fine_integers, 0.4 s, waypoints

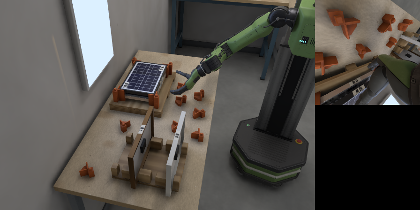R 494 -557 110, 3 -97 -25, 77 18 -62, 96, tips 15 -12 123, 21 103 125, 4 107 125, -12 107 122. Base. Camera 1624 -70 972, -68 -36 -64, -46 89 0
49373,-55732,11042,8836,19393,-14844,9600,1547,-1240,12298,2101,10319,12505,422,10690,12541,-1248,10685,12173,0,0,0

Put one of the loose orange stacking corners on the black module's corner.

46382,-52905,8730,12507,18010,-10326,9600,1468,-1234,12239,2113,10520,12438,440,10600,12509,-1253,10749,12155,1,-1,0
